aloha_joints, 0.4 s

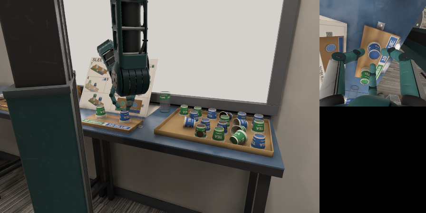R joints -97 -4 115 -35 -90 -124, 106 310 90, 0 1 -100, -82 -57 0, 45, tips 0 -31 153, 27 16 152, -27 15 152. Torso joints 745. Base. Camera -27 -532 356, 31 90 -31, 94 -33 -1
[-1.689, -0.063, 2.010, -0.606, -1.568, -2.173, 0.31, 0.000, -0.031, 0.153, 0.027, 0.016, 0.152, -0.027, 0.015, 0.152, 0.745, 0.000, 0.000, 0.000]

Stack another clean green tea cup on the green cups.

[-1.394, -0.002, 1.978, -0.562, -1.537, -2.284, 0.31, 0.000, -0.031, 0.153, 0.027, 0.016, 0.152, -0.027, 0.016, 0.152, 0.745, 0.000, 0.000, 0.000]
